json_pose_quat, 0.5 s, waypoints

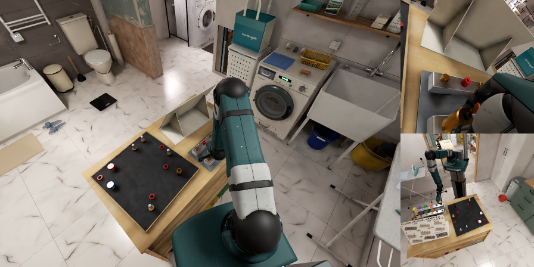R 517 -75 101, 0 0 -100, 98 -19 0, 15, tips 15 26 125, 17 68 126, 6 44 70. Base. Head -18 52. Camera 12 149 1001, 59 -19 -79, -31 -95 0
{"arm": {"position": [0.517, -0.075, 0.101], "rotation": [0.002, 0.771, 0.636, 0.000], "gripper": 0.015, "thumb": [0.015, 0.026, 0.125], "index": [0.017, 0.068, 0.126], "middle": [0.006, 0.044, 0.070]}, "base": [0.000, 0.000, 0.000], "head": [-0.317, 0.904]}

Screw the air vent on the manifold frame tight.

{"arm": {"position": [0.517, -0.075, 0.100], "rotation": [0.002, 0.772, 0.636, 0.000], "gripper": 0.021, "thumb": [0.007, 0.023, 0.124], "index": [0.025, 0.070, 0.125], "middle": [0.006, 0.044, 0.069]}}
